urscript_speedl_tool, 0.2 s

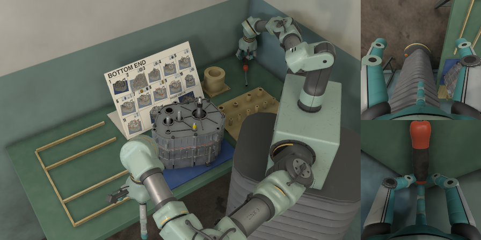R 346 1271 1762, 3 95 31, -82 -15 55, 19, tips 0 -18 146, 15 10 146, -14 8 144. L -95 983 642, 0 100 0, -88 0 47, 142, tips 0 82 146, 71 -41 147, -71 -41 147. Base. Camera 1295, 0 70 71, 100 0 0

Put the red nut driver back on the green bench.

speedl(in_tool([0.005, -0.001, 0.004, 0.00, 0.00, 0.00]), a=5) # right
rq_move(248) # right
set_thumb([0.000, 0.000, 0.000]) # right
set_index([0.000, 0.000, 0.000]) # right
set_middle([0.000, 0.000, 0.000]) # right
speedl(in_tool([0.003, -0.001, 0.001, 0.00, 0.00, 0.00]), a=5) # left
rq_move(0) # left
set_thumb([0.000, 0.000, 0.000]) # left
set_index([0.000, 0.000, 0.000]) # left
set_middle([0.000, 0.000, 0.000]) # left
set_base([0.000, 0.000, 0.00])
